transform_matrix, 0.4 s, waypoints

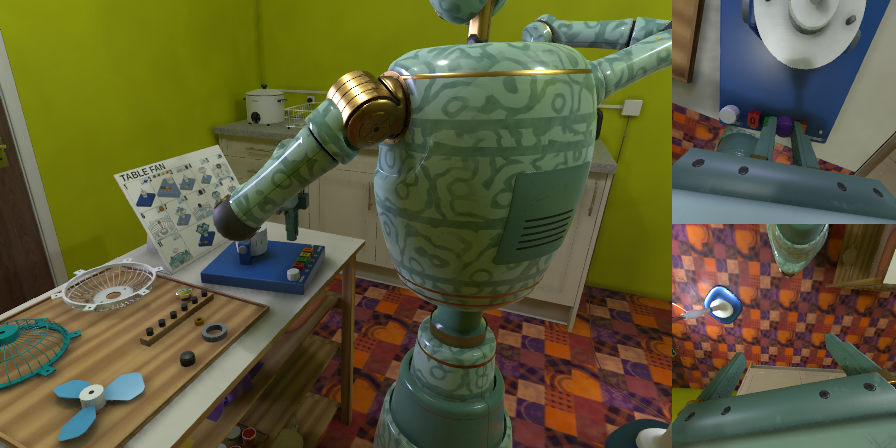R 235 -399 401, 0 0 -100, 57 82 0, 110. L 388 245 115, 0 0 -100, 77 -64 0, 21. Base. Camera -585 618 573, 82 -42 -38, -46 -89 0
right matrix: -0.824 0.567 0.004 0.235 0.567 0.824 0.002 -0.399 -0.002 0.004 -1.000 0.401; gripper: 0.110
left matrix: 0.640 0.768 -0.003 0.388 0.768 -0.640 -0.004 0.245 -0.005 0.000 -1.000 0.115; gripper: 0.021
base: 0.000 0.000 0.000

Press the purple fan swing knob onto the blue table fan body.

right matrix: -0.824 0.567 0.004 0.235 0.567 0.824 0.004 -0.400 -0.002 0.006 -1.000 0.401
left matrix: 0.640 0.768 0.003 0.430 0.768 -0.640 -0.008 0.172 -0.004 0.007 -1.000 0.107; gripper: 0.000
